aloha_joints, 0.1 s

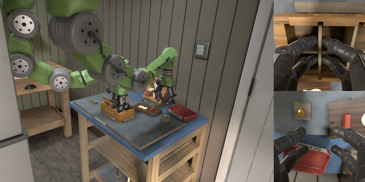R joints -6 44 8 57 126 140 40, 650 -134 919, 0 0 -100, -3 100 0, 41, tips 18 -29 147, 18 29 147, -18 29 147, -18 -29 147. L joints -23 -13 61 59 128 138 56, 464 35 863, -1 -1 -100, 8 100 -1, 0, tips 19 8 146, 18 -7 147, -18 -6 146, -18 9 146. Torso joints 717. Base. Camera -212 -707 1347, 69 63 -35, 69 -72 5
[-0.396, -0.218, 1.070, 1.033, 2.234, 2.412, 0.976, 0.00, 0.019, 0.008, 0.146, 0.018, -0.007, 0.147, -0.018, -0.006, 0.146, -0.018, 0.009, 0.146, -0.113, 0.767, 0.136, 1.002, 2.192, 2.449, 0.704, 0.33, 0.018, -0.029, 0.147, 0.018, 0.029, 0.147, -0.018, 0.029, 0.147, -0.018, -0.029, 0.147, 0.717, 0.000, 0.000, 0.000]

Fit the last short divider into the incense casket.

[-0.394, -0.217, 1.065, 1.033, 2.238, 2.407, 0.978, 0.00, 0.019, 0.009, 0.146, 0.018, -0.007, 0.147, -0.018, -0.006, 0.146, -0.018, 0.009, 0.146, -0.112, 0.770, 0.136, 0.999, 2.191, 2.450, 0.703, 0.18, 0.018, -0.023, 0.145, 0.018, 0.020, 0.144, -0.018, 0.020, 0.144, -0.018, -0.020, 0.144, 0.717, 0.000, 0.000, 0.000]
